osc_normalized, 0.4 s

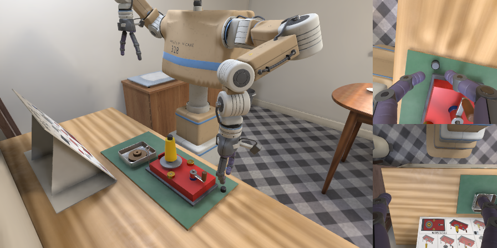R 288 -153 339, 0 0 -100, 0 100 0, 126, tips 0 -74 146, 0 74 147. L 362 467 74, 0 0 -100, 96 29 0, 29, tips 0 23 146, 0 -22 146. Base. Camera 801 765 522, -60 -65 -47, -73 68 0

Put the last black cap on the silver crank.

[0.000, -0.002, 0.000, 0.000, 0.000, 0.000, -1.00, 0.000, 0.000, 0.000, 0.000, 0.000, 0.000, 0.004, 0.000, -0.050, 0.010, 0.003, -0.003, 0.54, 0.000, 0.000, 0.000, 0.000, 0.000, 0.000, 0.000, 0.000, 0.000]
